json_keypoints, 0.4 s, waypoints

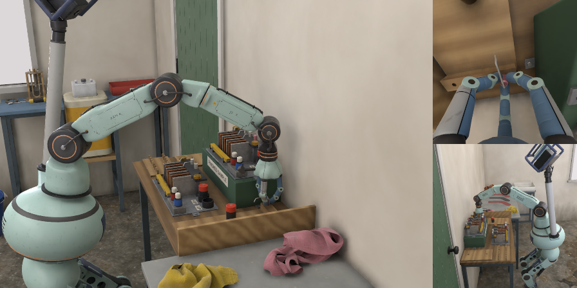R 571 -248 47, 0 0 -100, 68 73 0, 8, tips 0 -13 146, 10 5 147, -10 6 147. Base. Camera -87 -1645 782, 31 89 -33, 94 -33 -1
{"arm": {"points": [571.3, -247.5, 167.4, 561.3, -258.0, 47.4, 580.7, -237.3, 47.4], "thumb": [0.0, -13.2, 146.2], "index": [9.9, 5.2, 146.7], "middle": [-10.5, 6.3, 146.6]}, "base": [0.0, 0.0, 0.000]}

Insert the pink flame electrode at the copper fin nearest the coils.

{"arm": {"points": [559.6, -226.8, 284.6, 552.4, -234.3, 164.6, 566.1, -219.7, 164.6], "thumb": [0.0, -2.7, 140.5], "index": [-4.4, -2.8, 137.9], "middle": [2.6, -1.7, 138.6]}}
